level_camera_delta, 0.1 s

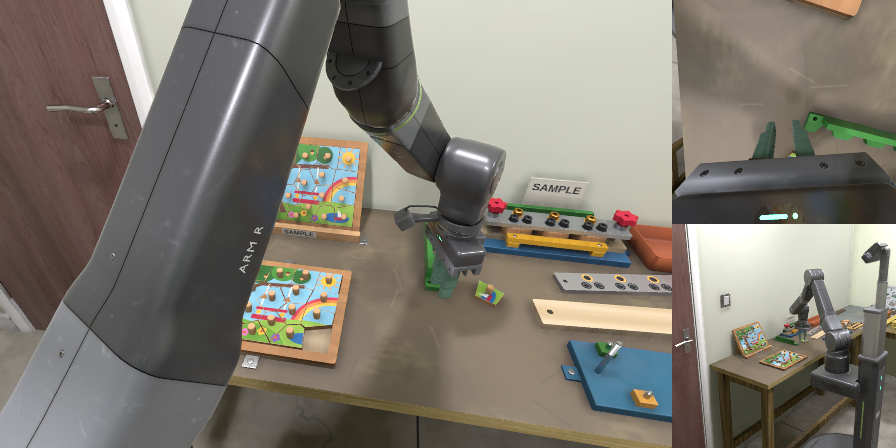R 192 469 457, 0 100 0, -18 0 98, 23. Base. Camera 1331, 1 60 80, 100 -2 0

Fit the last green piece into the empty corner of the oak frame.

R549500514500500499500 B500500500
